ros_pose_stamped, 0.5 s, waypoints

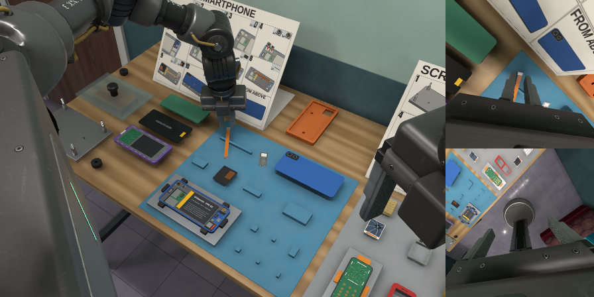R 374 -95 482, 0 0 -100, 0 -100 0, 110. L 510 552 41, 13 7 -99, 86 -50 8, 18. Base. Camera 162 -170 787, 29 62 -73, 90 -43 -1
right_pose: {position: {x: 0.3744, y: -0.0954, z: 0.4820}, orientation: {x: -1.000, y: 0.000, z: 0.000, w: 0.000}}
right_gripper: {position: 0.1100}
left_pose: {position: {x: 0.5101, y: 0.5521, z: 0.0409}, orientation: {x: 0.863, y: 0.499, z: 0.075, w: 0.002}}
left_gripper: {position: 0.0183}
base: {forward: 0.0000, left: 0.0000, turn_left: 0.000}

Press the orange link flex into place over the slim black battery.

right_pose: {position: {x: 0.3745, y: -0.0955, z: 0.4819}, orientation: {x: -1.000, y: 0.000, z: 0.000, w: 0.000}}
left_pose: {position: {x: 0.5127, y: 0.5527, z: 0.0238}, orientation: {x: 0.861, y: 0.503, z: 0.075, w: 0.002}}
base: {forward: -0.0001, left: 0.0000, turn_left: 0.000}
